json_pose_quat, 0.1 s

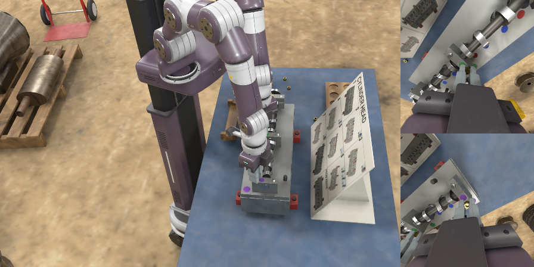R 380 -328 186, 0 0 -100, -9 -100 0, 12. L 314 -146 187, 1 0 -100, -58 -81 -1, 12. Base. Camera 768 -1077 1196, -43 58 -69, 86 50 -12
{"right": {"position": [0.380, -0.328, 0.186], "rotation": [0.000, -0.999, 0.043, 0.001], "gripper": 0.012}, "left": {"position": [0.314, -0.146, 0.187], "rotation": [0.002, -0.952, 0.307, -0.003], "gripper": 0.012}, "base": [0.000, 0.000, 0.000]}

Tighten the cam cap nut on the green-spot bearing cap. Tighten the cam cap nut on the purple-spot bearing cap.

{"right": {"position": [0.381, -0.329, 0.186], "rotation": [0.000, -0.982, 0.191, 0.000], "gripper": 0.006}, "left": {"rotation": [0.001, -0.896, 0.445, -0.002], "gripper": 0.006}}
